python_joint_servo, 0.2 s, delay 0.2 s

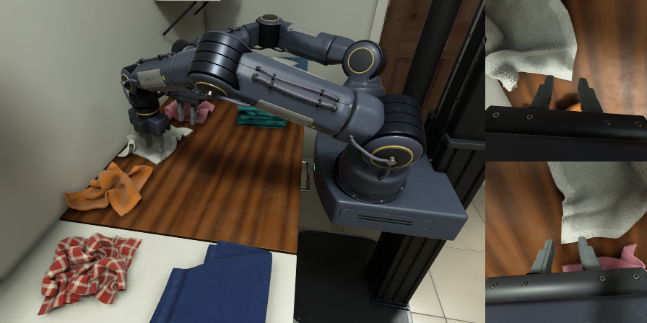R joints 21 75 66 70 -84 81 -33, 613 -112 859, 11 4 -99, 97 -20 10, 36. L joints -2 68 25 53 -43 66 -79, 650 64 860, 8 -9 -99, -94 33 -10, 37. Torso joints 501. Base. Camera 229 719 1349, 18 -78 -61, -98 -21 -3
right.servo_j([0.363, 1.305, 1.147, 1.222, -1.469, 1.420, -0.579])
right.gripper.move(0.036)
left.servo_j([-0.031, 1.184, 0.432, 0.926, -0.749, 1.156, -1.387])
left.gripper.move(0.037)
torso.move(0.501)
base.move(0.000, 0.000, 0.000)

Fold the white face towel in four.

right.servo_j([0.356, 1.317, 1.133, 1.213, -1.475, 1.405, -0.611])
left.servo_j([-0.031, 1.201, 0.429, 0.918, -0.752, 1.145, -1.385])
torso.move(0.500)
